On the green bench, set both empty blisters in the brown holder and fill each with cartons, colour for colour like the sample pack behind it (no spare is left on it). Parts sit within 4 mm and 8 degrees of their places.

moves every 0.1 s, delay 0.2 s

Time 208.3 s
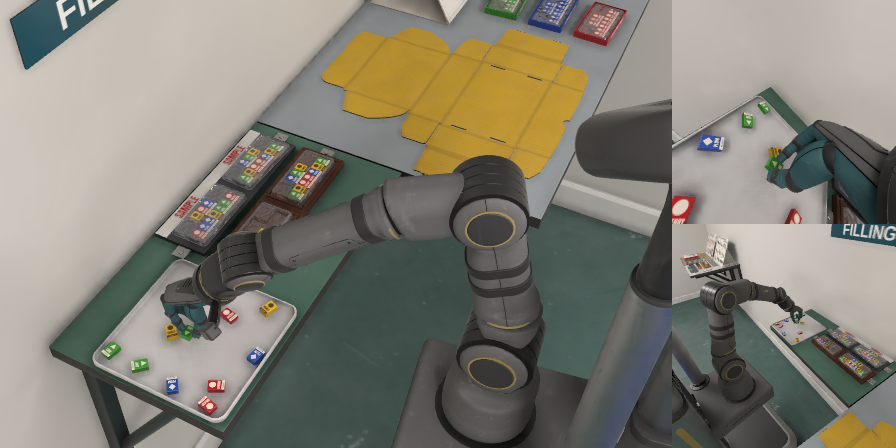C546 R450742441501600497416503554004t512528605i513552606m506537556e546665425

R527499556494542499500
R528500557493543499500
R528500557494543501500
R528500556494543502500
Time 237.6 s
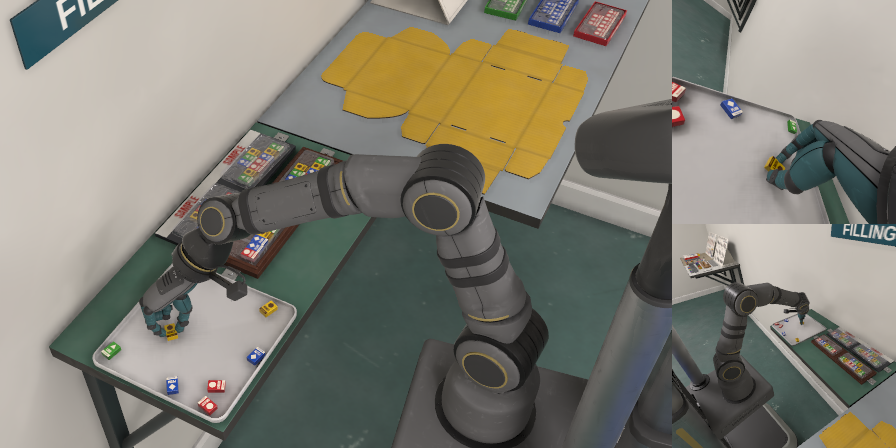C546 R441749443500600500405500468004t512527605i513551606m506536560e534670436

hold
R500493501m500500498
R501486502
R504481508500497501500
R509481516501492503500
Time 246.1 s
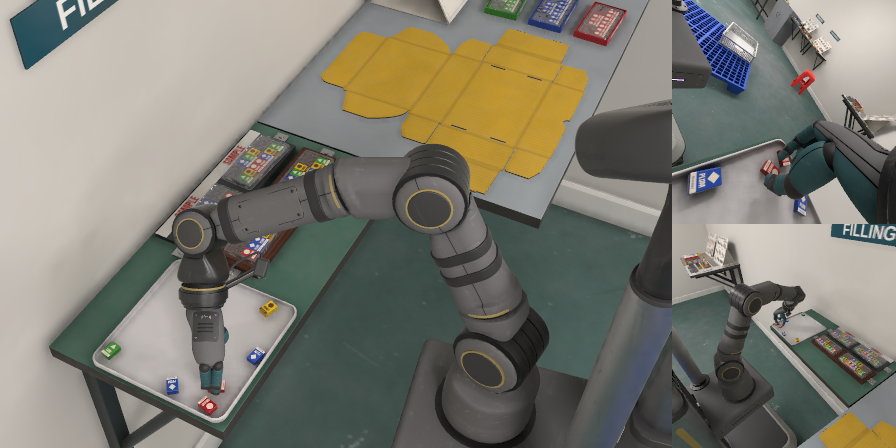C546 R461747419500600500501500400013t513521604i513558605m505537562e530672438

hold
hold
hold
Rt500501501i500497500
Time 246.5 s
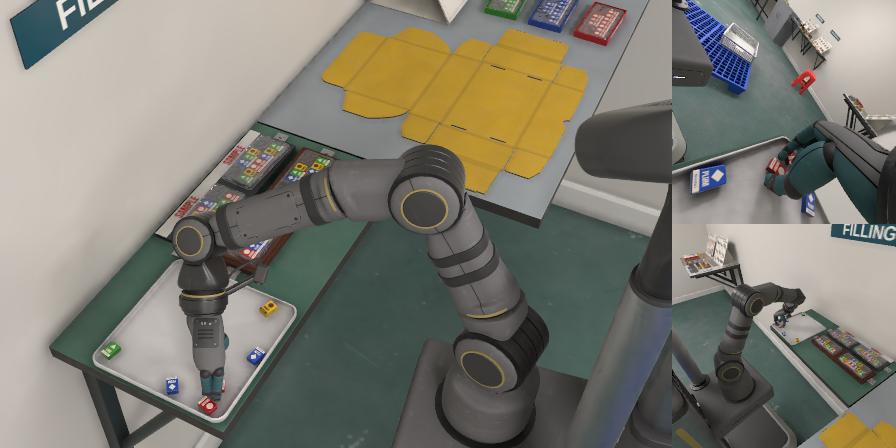C546 R461749419500600500501500400013t513521604i513558605m505537562e529673439

Rt500507501i500495500
Rt500505500i500495500
Rt500506500i501495500
Rt500502499i500498499
Rt500506498i501494498m500499499
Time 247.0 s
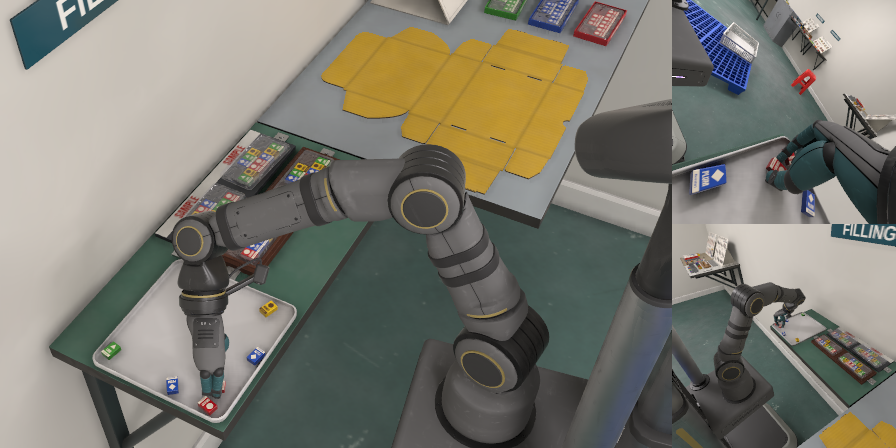C546 R461749419500600500501500400006t513526605i513553606m505537562e529673439

Rm500500497
hold
Rm500500497
Rm500500497
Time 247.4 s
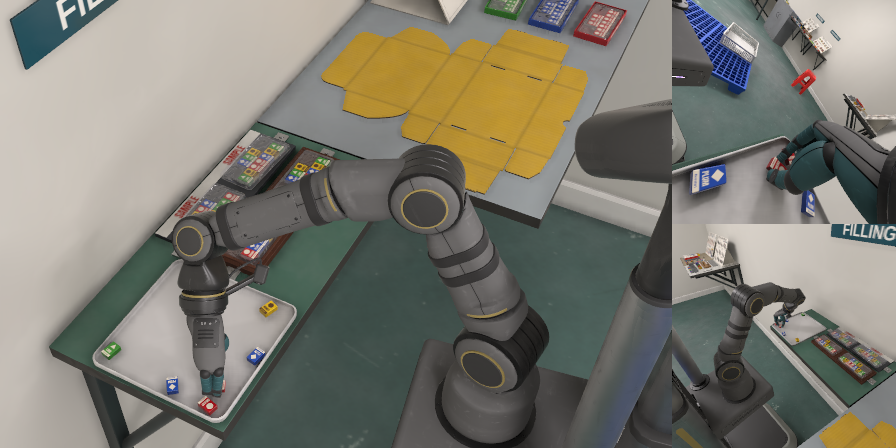C546 R461749419500600500501500400005t513527604i513552605m505537559e529673439

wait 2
R500493500
R500487502
R501482508500502501500
R502481517499503501500
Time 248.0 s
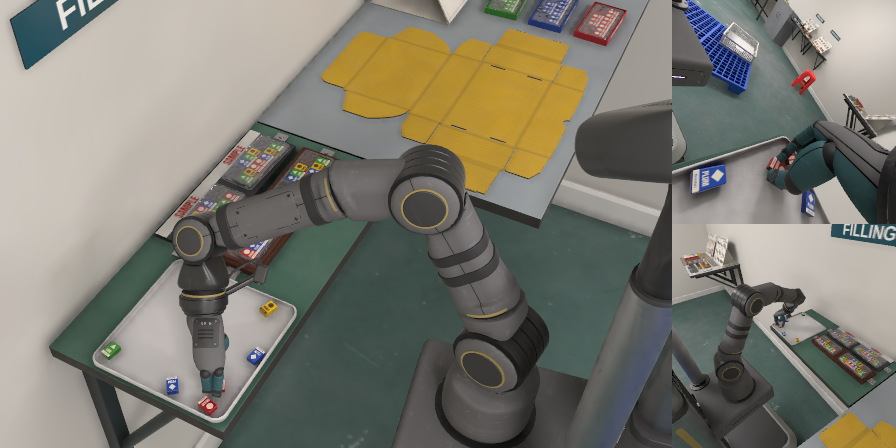C546 R461748419500600500501500400005t513527604i513552605m505537557e530673438

R504482531498506502500
R506484545497508502500
R508490557497510503500
R509495565497511503500
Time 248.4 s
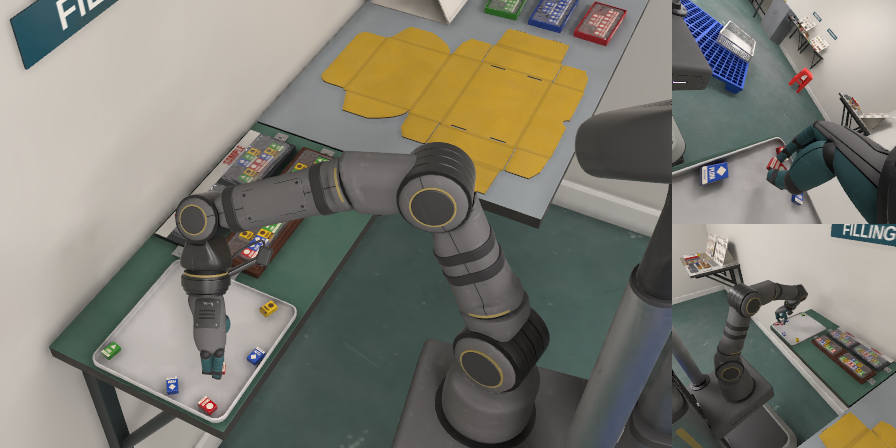C546 R462742426498600499496499400005t513527604i513552605m505537557e534671439

R509499568497512504500
R509500570497513504500
R510500570497513504500
R510500570497513505500
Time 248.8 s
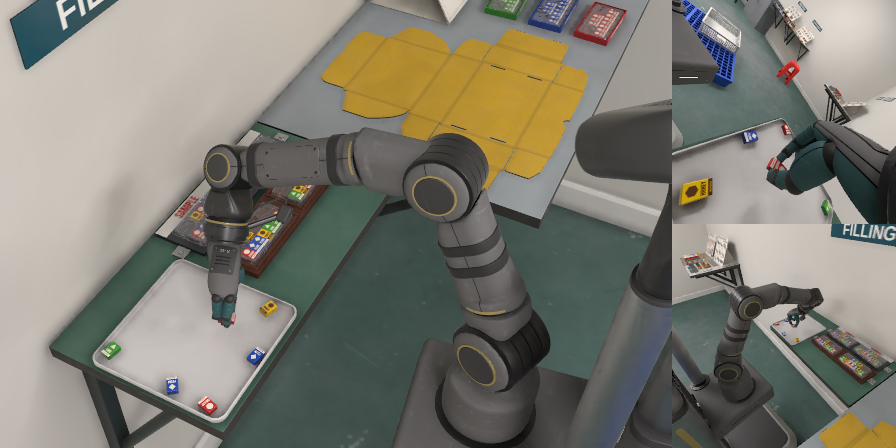C546 R464740448494600495483494402005t513527604i513552605m505537557e536672445

R510501570497513505500
R510502569498512505500
R509504563498511504500
R507506554499510504500
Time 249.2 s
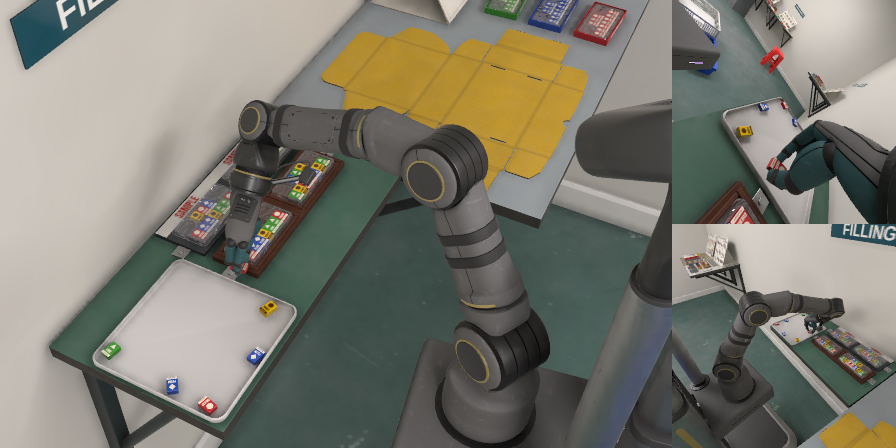C546 R467740473487599492468489406005t513527604i513552605m505537557e536677455

R505507541499508503500t501505499i500496499m500500499
R504507529500506502500
R502504516
R501502507500501501500
